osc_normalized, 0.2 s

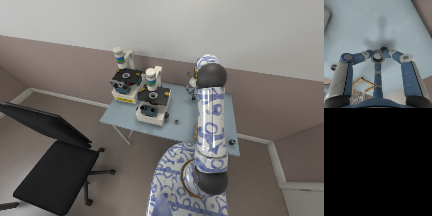R 615 41 93, 1 1 -100, 17 -99 -1, 27, tips 0 -21 146, 18 11 146, -19 11 146. Base. Camera 10 165 717, 55 11 -83, 19 -98 0

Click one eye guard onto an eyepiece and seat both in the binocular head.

[-0.003, -0.106, 0.080, -0.001, 0.008, -0.068, 0.83, 0.000, -0.006, 0.006, 0.013, 0.006, 0.012, -0.006, 0.000, 0.006, 0.000, 0.000, 0.000]
